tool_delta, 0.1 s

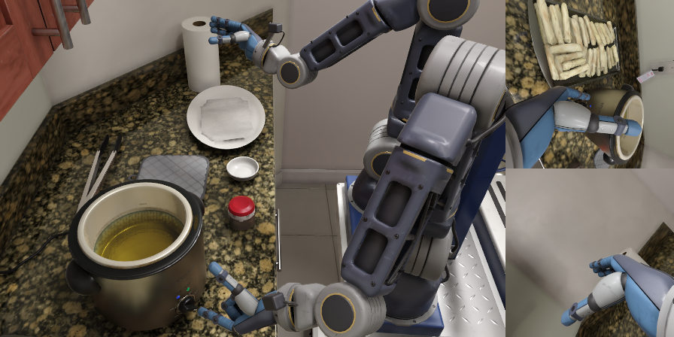R -90 436 975, -99 -17 -3, -2 -1 100, 81, tips 13 -10 103, 18 89 104, 3 90 105, -11 90 102. L -57 596 403, -71 -3 70, 38 -86 34, 60, tips 53 11 96, 18 -89 104, 4 -34 53, -8 -32 49. Camera 1709, 0 66 75, 100 0 0

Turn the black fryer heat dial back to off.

R500500500500500500500 L480483511505501482500t500500500m500500500r500500501
